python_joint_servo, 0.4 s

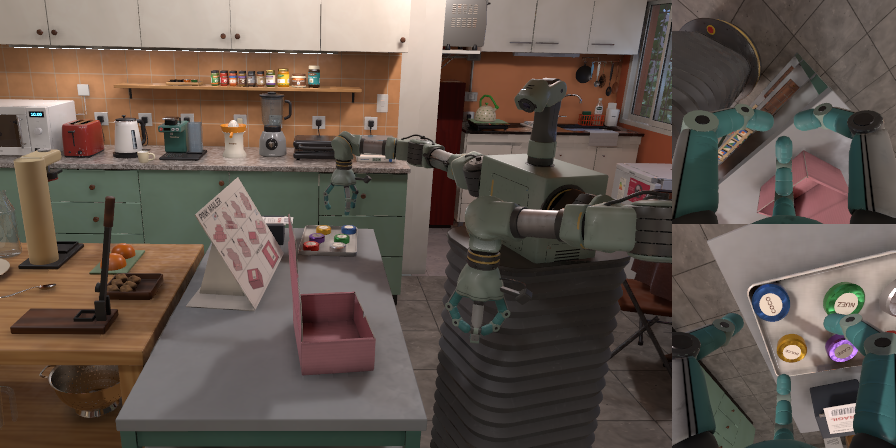R joints 68 91 -67 61 -126 111 85, 292 -748 106, 0 0 -100, 88 48 0, 91, tips 0 -54 147, 46 26 147, -47 27 146. L joints 128 64 -125 133 -108 95 93, 348 302 152, 0 0 -100, 53 85 0, 23, tips 0 20 133, 17 -10 133, -17 -10 133. Torso joints 392. Base. Camera 895 1152 693, -28 -91 -31, -96 28 2
right.servo_j([1.194, 1.588, -1.175, 1.063, -2.200, 1.932, 1.488])
right.gripper.move(0.091)
right.move_thumb(0.000, -0.054, 0.147)
right.move_index(0.046, 0.026, 0.147)
right.move_middle(-0.047, 0.027, 0.146)
left.servo_j([2.227, 1.116, -2.176, 2.324, -1.877, 1.659, 1.623])
left.gripper.move(0.023)
left.move_thumb(0.000, 0.020, 0.133)
left.move_index(0.017, -0.010, 0.133)
left.move_middle(-0.017, -0.010, 0.133)
torso.move(0.392)
base.move(0.000, 0.000, 0.000)

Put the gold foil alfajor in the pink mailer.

right.servo_j([1.368, 1.282, -1.103, 0.554, -2.513, 2.038, 1.505])
right.gripper.move(0.092)
right.move_thumb(0.000, -0.053, 0.146)
right.move_index(0.046, 0.027, 0.147)
right.move_middle(-0.046, 0.027, 0.147)
left.servo_j([2.228, 1.119, -2.176, 2.327, -1.878, 1.660, 1.623])
left.gripper.move(0.024)
left.move_thumb(0.000, 0.021, 0.133)
left.move_index(0.018, -0.011, 0.133)
left.move_middle(-0.017, -0.010, 0.132)
